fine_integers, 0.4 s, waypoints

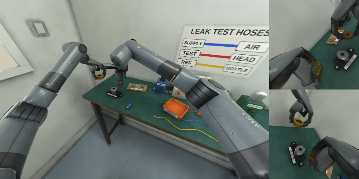R 631 108 110, 1 0 -100, 99 17 1, 30, tips 17 24 123, 26 70 124, 6 70 124, -14 43 56. L 714 268 114, 1 -1 -100, -79 62 -1, 46, tips 16 -14 124, 26 -76 125, 6 -76 125, -14 -43 57. Base. Head 2 36. Camera 138 3 416, 81 2 -59, 3 -100 0
63052,10781,11038,20257,23962,103,2984,1724,2391,12326,2563,7006,12438,560,7044,12430,-1359,4314,5632,71421,26838,11421,-13728,28223,-181,4556,1627,-1377,12358,2614,-7560,12490,560,-7606,12500,-1355,-4275,5665,0,0,0,283,6266

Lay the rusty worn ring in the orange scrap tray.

59475,1199,10997,20472,23899,37,1523,1915,4005,11918,2491,6114,12303,560,6278,12164,-1344,4278,5660,71395,26839,11487,-13727,28214,-172,3042,1769,-3781,11957,2513,-6340,12280,560,-6387,12186,-1346,-4284,5667,-2,0,-1,288,6236
